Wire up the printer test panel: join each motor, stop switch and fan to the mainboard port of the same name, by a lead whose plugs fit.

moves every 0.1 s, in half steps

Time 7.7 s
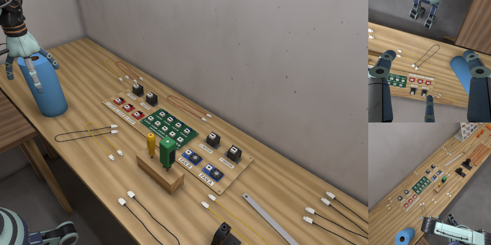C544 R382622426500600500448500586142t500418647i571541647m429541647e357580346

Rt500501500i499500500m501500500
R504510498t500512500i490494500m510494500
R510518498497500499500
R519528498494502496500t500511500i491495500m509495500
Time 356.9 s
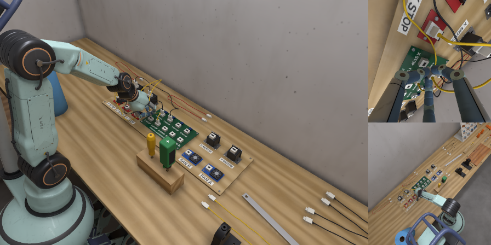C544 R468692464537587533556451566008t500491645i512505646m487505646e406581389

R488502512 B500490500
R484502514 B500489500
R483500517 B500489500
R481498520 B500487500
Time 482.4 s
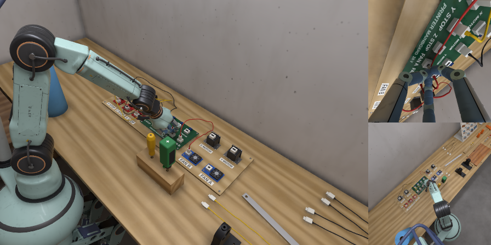C544 R494694438537589528557455568001t500497644i512504645m489503645e404584404

R500506500
R500504500
R500504500
R500504500
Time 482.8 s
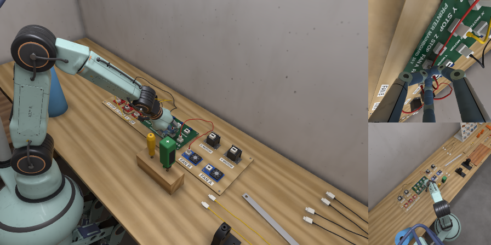C544 R494695438537589528557455568001t500497644i512504645m489503645e405585404

R500504500
hold
hold
R501504502
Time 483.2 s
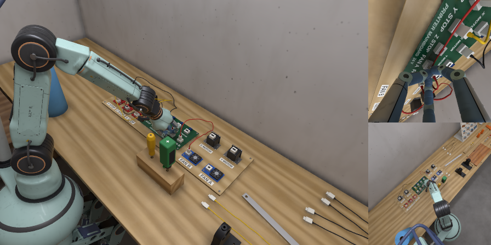C544 R494695438537589528557455568001t500497644i512504645m489503645e405585404

R501506502
R500508500
R500510500
R500510500
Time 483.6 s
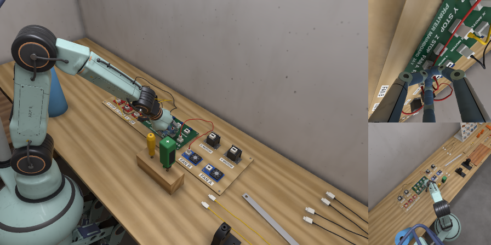C544 R494695438537588528557454568001t500498643i512505645m489503645e405585404

R501512502499500503500i480490488m522490486
hold
R503510501
hold
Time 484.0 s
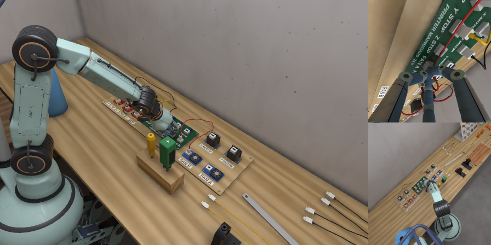C544 R494696438537589528557455568001t500498643i512504645m489503645e405585405

hold
R501510502500500500500
R500510500506500495500
R499510498509500491500
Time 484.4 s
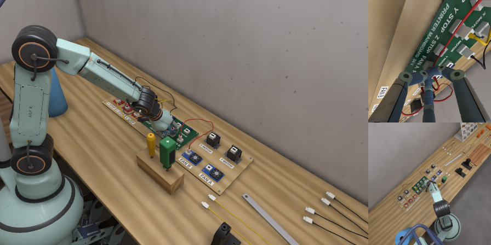C544 R494696438538587530557452567001t500498643i512504645m489503645e405585404

R501508502497500503500
R505506506483500517500
R507506506484500514500
hold
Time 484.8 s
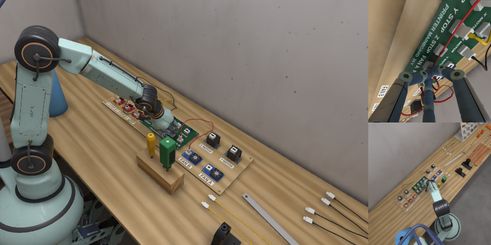C544 R494696438534591525559459570001t500498643i512504645m489503645e406585405

hold
R500508500499500503500
hold
hold
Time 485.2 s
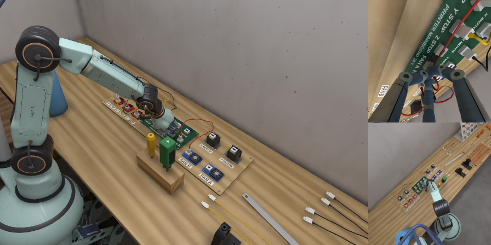C544 R494696438533591524559460570001t500498643i512504645m489503645e407585405

R500508500502500499500
R497510499511500490500
R496512495517500483500
R499508498503500497500
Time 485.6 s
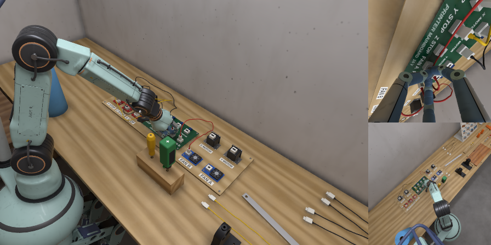C544 R494696438539587530556451567001t500498643i512504645m489503645e405585404

R506506504486500513500
R509504505484500514500
hold
hold
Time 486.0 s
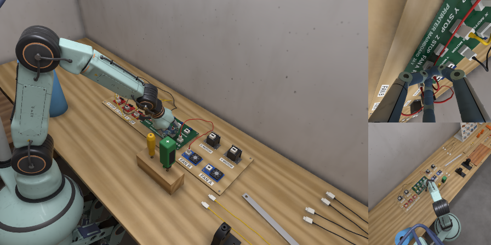C544 R494696438533591524559460570001t500498643i512504645m489503645e407585405

hold
R500510500506500495500
R497512497517500485500
R495510494514500487500
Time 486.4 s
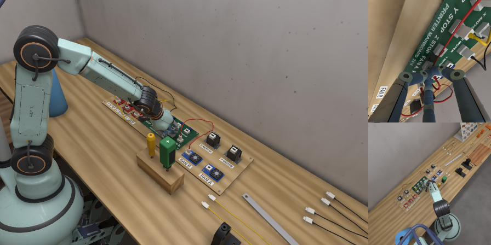C544 R494696438538588530556453568001t500498643i512504645m489503645e405585404

R501508497502502499500
R503506503494500505500
R503506503495500504500
hold
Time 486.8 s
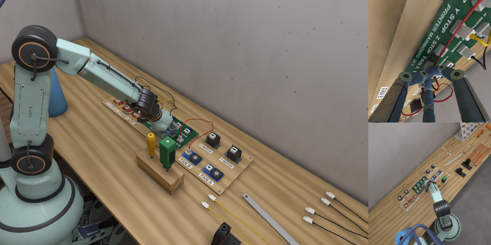C544 R494696438538588529557453568001t500498643i512504645m489503645e405585404

hold
hold
R500510500505500496500
R499510498507500492500
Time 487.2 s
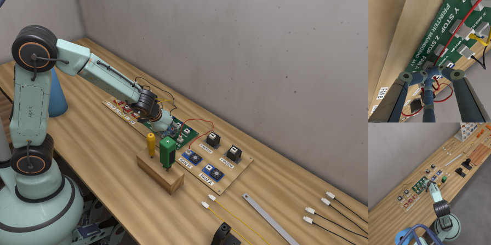C544 R494696438539587530556451567001t500498643i512504645m489503645e405585404

R501508502497500503500
R505506506483500517500
R507506506484500514500
R505508502
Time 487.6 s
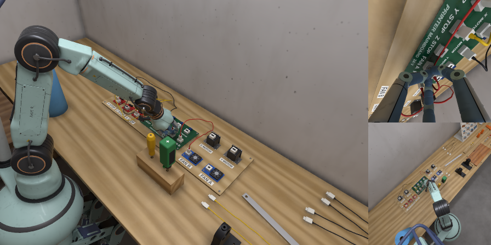C544 R494696438534591525558459570001t500498643i512504645m489503645e406585405

hold
hold
R500510500505500496500
R497512497516500486500
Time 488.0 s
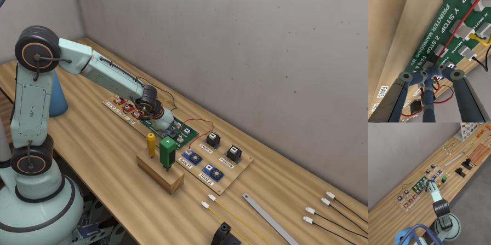C544 R494696438535590526558457569001t500498643i512504645m489503645e406585405

hold
R503508501493500508500
R507504506483500517500
hold
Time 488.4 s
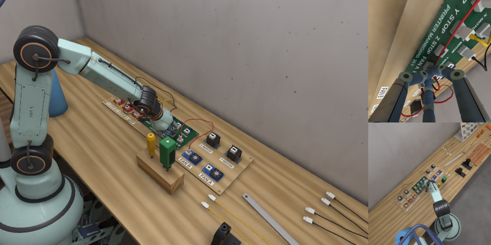C544 R494696438535590526558458570001t500499643i512504645m489503645e406585405

hold
R502508499
hold
R502508499502500499500
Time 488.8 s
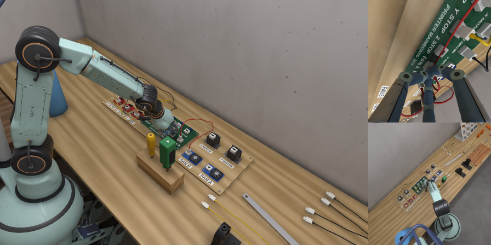C544 R494696438534591525558459570001t500499643i512504645m489503645e407585405

R499510498507500492500
R498510496509502491500
R499510498505502496500
hold
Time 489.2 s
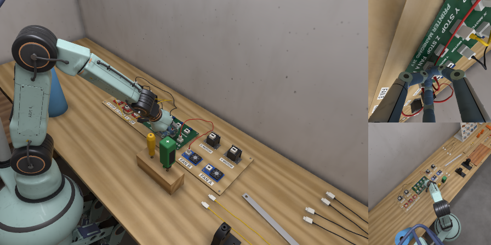C544 R494696438538588529557453567001t500499643i512504645m489503645e405585404

hold
R502500499t500507496i484493491m517493490
Rt500503498i494497497m506497497
Rt500499500i501501500m499501500
